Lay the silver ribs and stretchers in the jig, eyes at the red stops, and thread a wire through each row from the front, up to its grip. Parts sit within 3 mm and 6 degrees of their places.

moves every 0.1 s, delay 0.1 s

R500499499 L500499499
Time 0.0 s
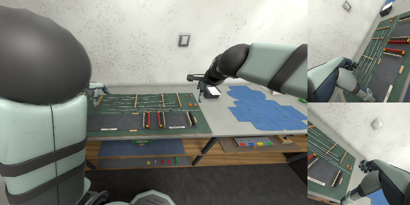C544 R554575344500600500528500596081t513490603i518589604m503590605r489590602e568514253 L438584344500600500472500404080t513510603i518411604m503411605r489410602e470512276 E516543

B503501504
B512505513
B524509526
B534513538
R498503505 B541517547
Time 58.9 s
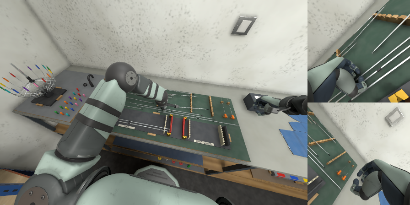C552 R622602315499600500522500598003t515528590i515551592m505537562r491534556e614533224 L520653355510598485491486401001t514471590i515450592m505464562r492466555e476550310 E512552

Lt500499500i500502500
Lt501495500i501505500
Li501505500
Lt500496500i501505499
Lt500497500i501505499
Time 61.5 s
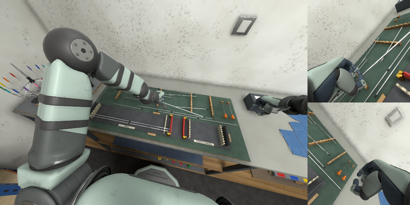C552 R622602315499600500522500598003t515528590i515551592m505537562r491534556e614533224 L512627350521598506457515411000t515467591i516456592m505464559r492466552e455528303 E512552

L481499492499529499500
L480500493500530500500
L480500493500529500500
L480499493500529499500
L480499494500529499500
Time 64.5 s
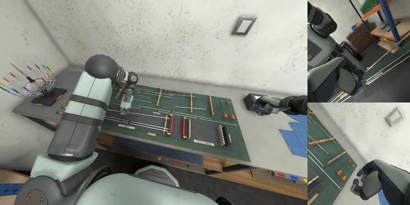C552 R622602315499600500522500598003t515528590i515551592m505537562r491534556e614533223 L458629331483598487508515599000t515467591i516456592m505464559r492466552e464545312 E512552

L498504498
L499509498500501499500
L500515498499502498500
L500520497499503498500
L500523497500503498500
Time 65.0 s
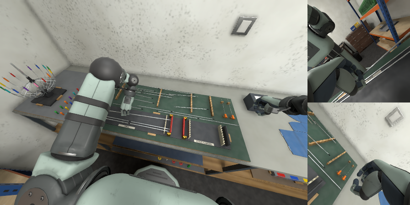C552 R622602315499600500522500598003t515528590i515551592m505537562r491534556e614533224 L458633331484598486510515598000t515467591i516456592m505464559r492466552e465548313 E512552

L501522497500503498500
L500517498500502498500
L499511498500501498500
L499505498500501499500
L499501499
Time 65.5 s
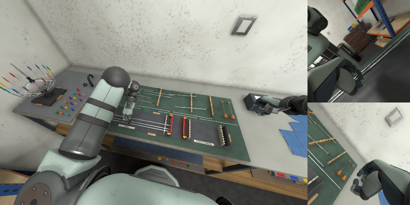C552 R622602315499600500522500598003t515528590i515551592m505537562r491534556e614533223 L458643330486598486515516598000t515467591i516456592m505464559r492466552e469556314 E512552

hold
hold
L499499499501499500500
L498498499503499499500
L498498498506498499500
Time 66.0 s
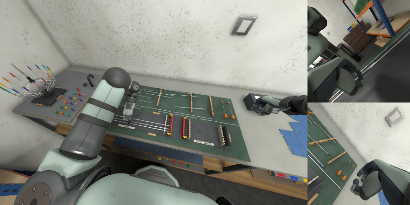C552 R622602315499600500522500598003t515528590i515551592m505537562r491534556e614533223 L458644330486598487515515598000t515467591i516456592m505464559r492466552e470556314 E512552

L499498498508497499500
L499497498508497499500e513487491
L498497498508497499500
L498498498507497499500
L498499499504498499500
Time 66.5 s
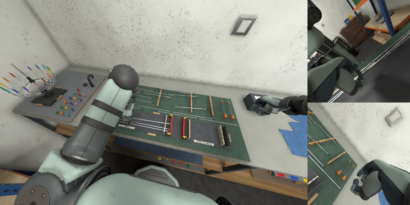C552 R622602315499600500522500598003t515528590i515551592m505537562r491534556e614534224 L458643330488599500511501599000t515467591i516456592m505464559r492466552e478551309 E512552

hold
L499500500501500500500
hold
hold
L499500498499500500500
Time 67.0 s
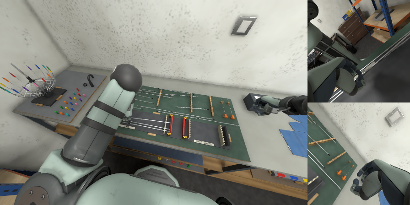C552 R622602315499600500522500598003t515528590i515551592m505537562r491534556e614533223 L458643330489599504509497600000t515467591i516456592m505464559r492466552e480550308 E512552

hold
L499502499498501500500
L499503500496502500500
L499504500495502501500
L499505499494502501500
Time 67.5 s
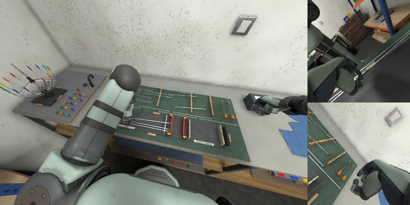C552 R622602315499600500522500598003t515528590i515551592m505537562r491534556e614534224 L458644330489599500510501599000t515467591i516456592m505464559r492466552e478551310 E512552

L499505499494502501500
L500505499495502501500
L500504499496502501500
L499503499496502501500
L499504499
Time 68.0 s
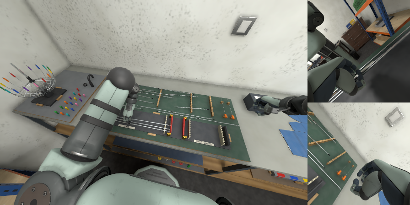C552 R622602315499600500522500598003t515528590i515551592m505537562r491534556e614534223 L458646330486599491514511598000t515467591i516455592m505464559r492466552e473556313 E512552

L499504499498501500500
L499503499
Lt500498499i500501500
Lt500499500
Lt500501501i500500499
Li500499500
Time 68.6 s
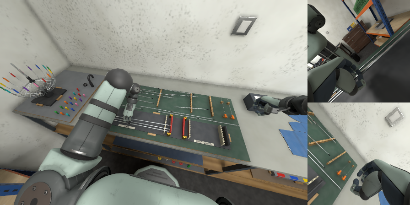C552 R622602315499600500522500598003t515528590i515551592m505537562r491534556e614534224 L458647330485598488515515598000t515467590i516455592m505464559r492466552e471558314 E512552

Lt500502500
Lt500502500i500499500
Lt500504500i500497500
hold
Lt500502500i499496500m500500501r500500501
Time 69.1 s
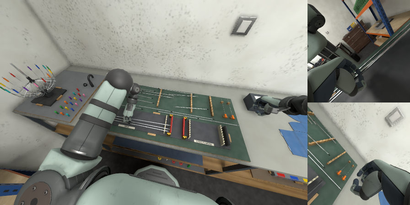C552 R622602315499600500522500598003t515528590i515551592m505537562r491534556e614534223 L458647330485598488515515598000t515469591i516453592m505464559r492466552e471558314 E512552

Lm500500502r500500502
hold
Lm500500502r500500502
hold
Lr500500501
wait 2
L499500499502499499500
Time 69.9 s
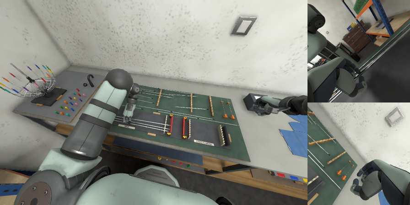C552 R622602315499600500522500598003t515528590i515551592m505537562r491534556e614534223 L458647330485598488515515598002t515471591i515449592m505464562r492466555e471558314 E512552

L499500498504498499500
L499499497506497498500
L499499497508496496500
L499498497509495496500
L498496498508495497500
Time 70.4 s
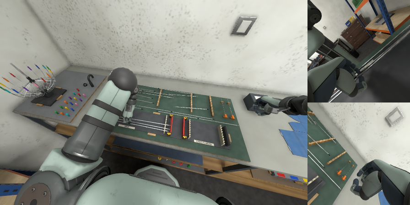C552 R622602315499600500522500598003t515528590i515551592m505537562r491534556e614534223 L458647329488599494512507599002t515471591i515449592m505464562r492466555e476555312 E512552

L498495498505497498500
L499495499
L499496499
hold
hold
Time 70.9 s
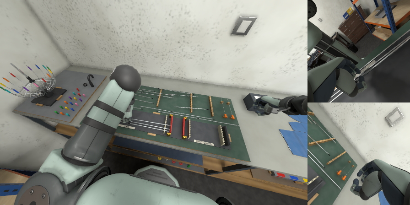C552 R622602315499600500522500598003t515528590i515551592m505537562r491534556e614533224 L458645329492600503507497600002t515471591i515449592m505464562r492466555e479551309 E512552

Lt500498500i500502500
Lt500495500i501505500
hold
Lt500496500i501505500
Lt500497500i501505500
Lt500496500
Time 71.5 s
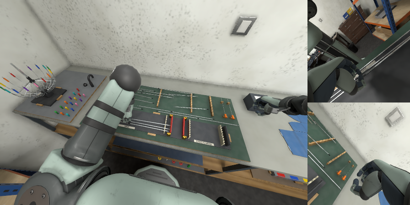C552 R622602315499600500522500598003t515528590i515551592m505537562r491534556e614534224 L458645329492600503507498600000t515467591i516454592m505464562r492466555e479551309 E512552

Lt500500499i500501499
Lt500498498i500503498m500499499r500500499
Lt500498498m500500498r500500498
Lm500500498
Lm500500498r500500498
hold
Lt500500499i500500499
Lt500503500i499496500m500500502r500500502
Lt500505500i499493500r500500503
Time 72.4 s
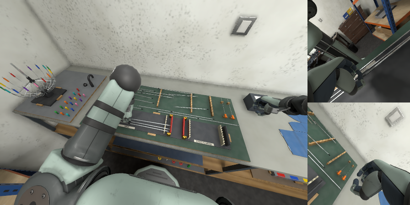C552 R622602315499600500522500598003t515528590i515551592m505537562r491534556e614534224 L458645329492600503507498600000t514466590i516457592m505463559r492466552e479551309 E512552

hold
Lm500500502
Lt500502500
hold
hold
L499501499
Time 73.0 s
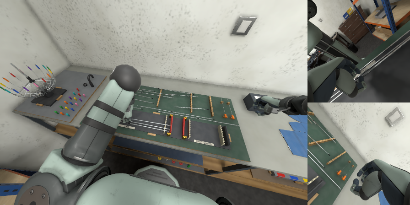C552 R622602315499600500522500598003t515528590i515551592m505537562r491534556e614534224 L458645329492600503507498600002t514471590i515450592m505464562r492466555e479551309 E512552

hold
L499501499
Lt500498500i500502500
Lt500495500i500505500
hold
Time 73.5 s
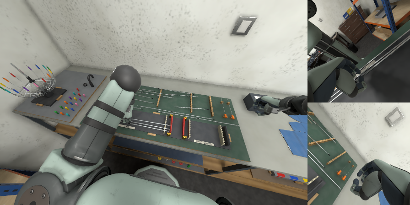C552 R622602315499600500522500598003t515528590i515551592m505537562r491534556e614534224 L458645329492600503507498600002t514471590i515450592m505464562r492466555e479552309 E512552

Lt500496500i501505500
Lt500497500i501505499
Lt500497500
Lt500497500
Lt500499499m500500499r500500499
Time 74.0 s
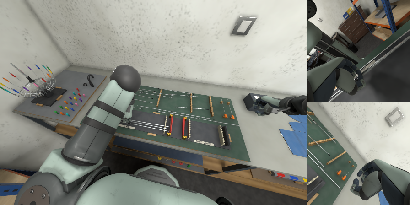C552 R622602315499600500522500598003t515528590i515551592m505537562r491534556e614534224 L458645329492600503507498600000t514466591i516456592m505464562r492466555e479552309 E512552

Li500502499m500500498r500500498
Lt500499499i500503499m500500497
Lr500500498
Lt501498499
Lt501500499i500500499
Lt500503500i499495500m500500502r500500502
Lt500505500i499493500r500500503
hold
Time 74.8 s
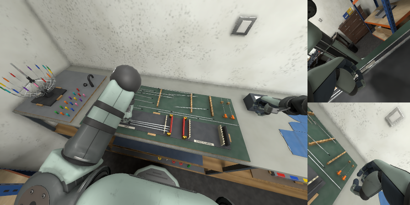C552 R622602315499600500522500598003t515528590i515551592m505537562r491534556e614534224 L458645329492600503507498600000t515467590i516456591m505464560r492466553e479552309 E512552

Lm500500501
hold
Li500499500
L499499499
L499495499
L499490499
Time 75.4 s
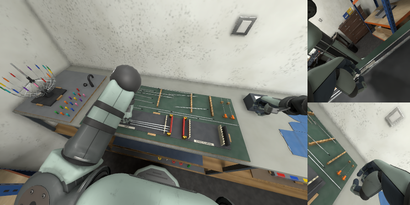C552 R622602315499600500522500598003t515528590i515551592m505537562r491534556e614534223 L458645329492600503507498600002t514471590i515450592m506464562r492466556e479551309 E512552

L499483499
L499479499
L499482499
L499488499
L499494499
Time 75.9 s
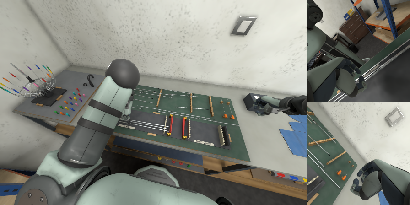C552 R622602315499600500522500598003t515528590i515551592m505537562r491534556e614534224 L458636329492600503507498600002t514472590i515450592m506464562r492466556e478546307 E512552

hold
hold
L498502499499500501500
L498504499498500501500
L498508499496500502500
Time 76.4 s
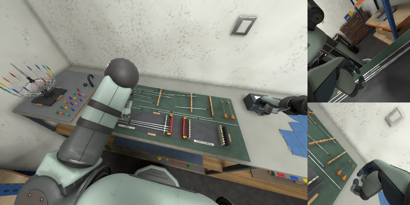C552 R622602315499600500522500598003t515528590i515551592m505537562r491534556e614534224 L458636329491600502507499600002t514472590i515450592m506464562r492466556e478545307 E512552

L498512499494500503500
L497515499493500503500
L497516498493500503500
L498514498495500502500
L499511498
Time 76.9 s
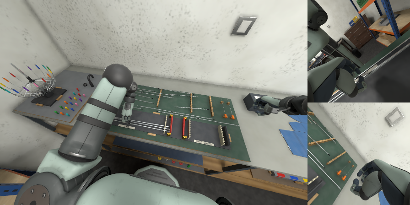C552 R622602315499600500522500598003t515528590i515551592m505537562r491534556e614534223 L457643328486599490507511599002t514472590i515450592m506464562r492466556e472553312 E512552

L499508498
L499506499
hold
L499501499
Lt500498500i500502500
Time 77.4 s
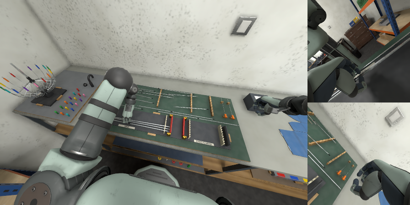C552 R622602315499600500522500598003t515528590i515551592m505537562r491534556e614534223 L457647328486598489506512599002t514472590i515450592m506464562r492466556e471556314 E512552

Lt500495500i500505500
hold
Lt500496500i501505500
Lt500497500i501505499
Lt500500499i500501499r500500499
Li500501499m500500499r500500498
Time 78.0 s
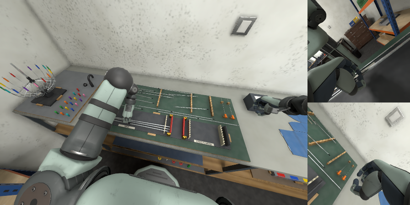C552 R622602315499600500522500598003t515528590i515551592m505537562r491534556e614534223 L457647328486598490506512599000t514467591i516455592m506464562r492466556e471556314 E512552

Lt500498499i500502499m500500498
Lr500500498
Lm500500498r500500498
hold
hold
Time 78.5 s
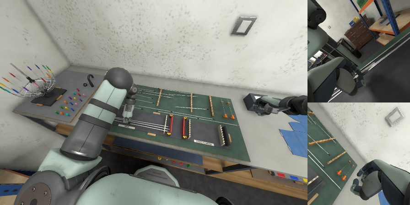C552 R622602315499600500522500598003t515528590i515551592m505537562r491534556e614534223 L457647328486598489506512599000t514467591i516456592m506463560r492466553e471556314 E512552

L499497499m500500499
L499494499
L499491500
L499489500499501500500
L499487501
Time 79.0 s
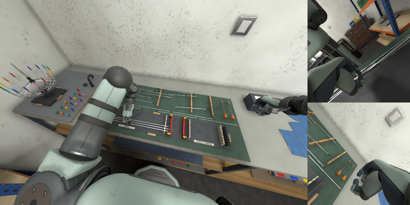C552 R622602315499600500522500598003t515528590i515551592m505537562r491534556e614534223 L457644329486598490506511599000t514467591i516456592m506463559r492466552e471555313 E512552

L500486503499501499500
L500488502499501499500
L499492501499501500500
hold
hold
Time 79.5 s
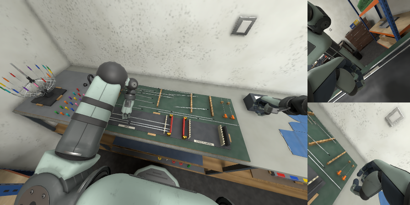C552 R622602315499600500522500598003t515528590i515551592m505537562r491534556e614534223 L458638330486598488509514599000t514467591i516456592m506463559r492466552e468551313 E512552

hold
L499502499
L500504499500500499500
L500508498
L500511498501499499500
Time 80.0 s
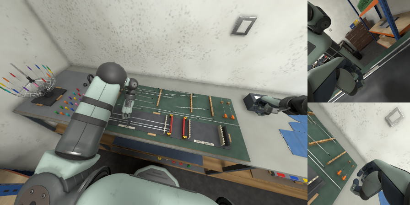C552 R622602315499600500522500598003t515528590i515551592m505537562r491534556e614534223 L458639330487598488509514599000t514467591i516456592m506463559r492466552e467552314 E512552

L499512499
L499510499500500499500
L499509499
L499508499
L499506499
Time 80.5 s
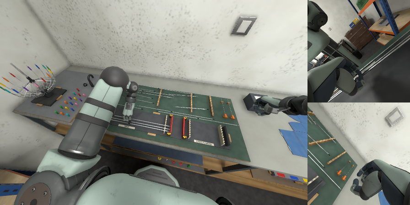C552 R622602315499600500522500598003t515528590i515551592m505537562r491534556e614534223 L458645330488598488508513599000t514467591i516456592m506463559r492466552e468556315 E512552

L499504498
L499502498
hold
Lt500499500i500501500
Lt500501500i500499500
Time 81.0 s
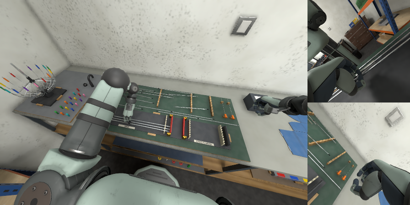C552 R622602315499600500522500598003t515528590i515551592m505537562r491534556e614534223 L458647330488598488508513599000t514467591i516456592m506463559r492466552e468558315 E512552

hold
Lt500502500i500498500
L499500499t500503500i499497500m500500501r500500501
Lt500504500i499495500m500500502r500500502
Lt500503500
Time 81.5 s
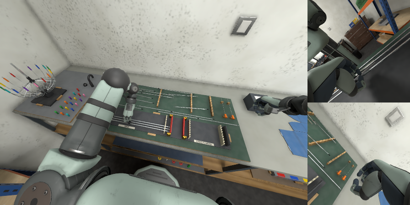C552 R622602315499600500522500598003t515528590i515551592m505537562r491534556e614534223 L458647330488598488508513599000t514469591i515453592m506463559r492466553e468558315 E512552

Lm500500502r500500502
hold
Lm500500502r500500501
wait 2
L499495499
L499488499
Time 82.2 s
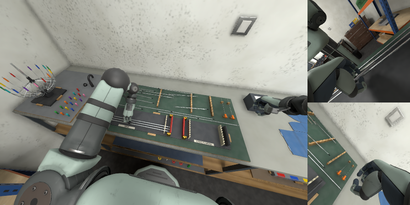C552 R622602315499600500522500598003t515528590i515551592m505537562r491534556e614534223 L458647330488598488508513599003t514472591i515450592m506464562r492466555e468558315 E512552

L501479499500497500500
L505474500501493500500
L512479502502484500500
L521488503503474500500
L528495505504466500500
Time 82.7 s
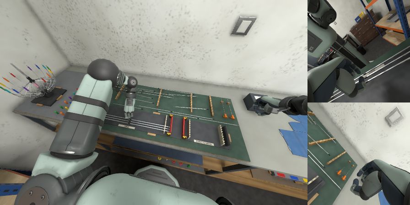C552 R622602315499600500522500598003t515528590i515551592m505537562r491534556e614534224 L463636331490599488490511599003t514472591i515450592m506464562r492466555e462549314 E512552

L533499505504462500500
L535500506504460501500
L535501506504459502500
L535500506504458502500
L535500506503458503500
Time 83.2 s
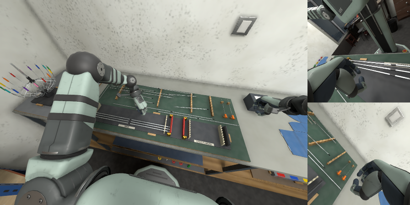C552 R622602315499600500522500598003t515528590i515551592m505537562r491534556e615534223 L480636334496599489431505572003t514472591i515450592m506464562r492466555e452544313 E512552

L535500506503459503500
L535500507503459504500
L535500507502459504500e510486491
L535500507501459504500
L535500508501459504500
